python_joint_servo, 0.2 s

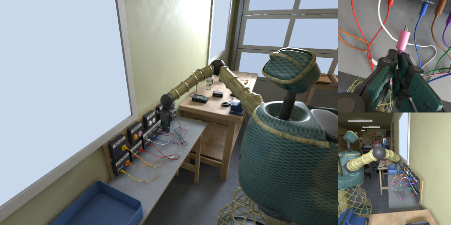R joints 125 47 52 113 -73 -68 67, 691 -213 192, 5 4 -100, -19 -98 -5, 5. Torso joints 622. Base. Camera 325 843 942, 27 -84 -48, -96 -29 -2
arm.servo_j([2.176, 0.820, 0.907, 1.977, -1.279, -1.186, 1.171])
arm.gripper.move(0.005)
torso.move(0.622)
base.move(0.000, 0.000, 0.000)

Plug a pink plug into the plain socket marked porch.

arm.servo_j([2.065, 0.911, 0.932, 1.956, -1.295, -0.992, 1.090])
arm.gripper.move(0.000)
